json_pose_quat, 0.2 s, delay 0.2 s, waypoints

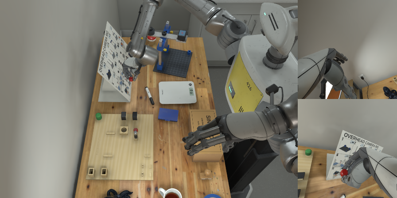R 529 -353 213, 0 1 -100, 71 -70 -1, 13, tips 15 30 134, 25 63 135, 6 55 134, -11 47 60. L 384 288 659, 49 3 -87, -87 -1 -49, 104, tips 9 10 133, 25 -112 135, 6 -113 135, -11 -113 131. Base. Camera 571 541 1229, -9 -58 -81, -99 16 0
{"right": {"position": [0.529, -0.353, 0.213], "rotation": [0.006, -0.922, -0.386, 0.000], "gripper": 0.013, "thumb": [0.015, 0.030, 0.134], "index": [0.025, 0.063, 0.135], "middle": [0.006, 0.055, 0.134], "ring": [-0.011, 0.047, 0.060]}, "left": {"position": [0.384, 0.288, 0.659], "rotation": [0.188, -0.691, 0.677, -0.169], "gripper": 0.104, "thumb": [0.009, 0.010, 0.133], "index": [0.025, -0.112, 0.135], "middle": [0.006, -0.113, 0.135], "ring": [-0.011, -0.113, 0.131]}, "base": [0.000, 0.000, 0.000]}

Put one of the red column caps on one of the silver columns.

{"right": {"position": [0.438, -0.459, 0.268], "rotation": [0.000, -0.923, -0.385, -0.002], "gripper": 0.000, "thumb": [0.014, 0.051, 0.127], "index": [0.023, 0.049, 0.130], "middle": [0.006, 0.049, 0.131], "ring": [-0.011, 0.046, 0.060]}, "left": {"rotation": [0.187, -0.691, 0.678, -0.165]}}
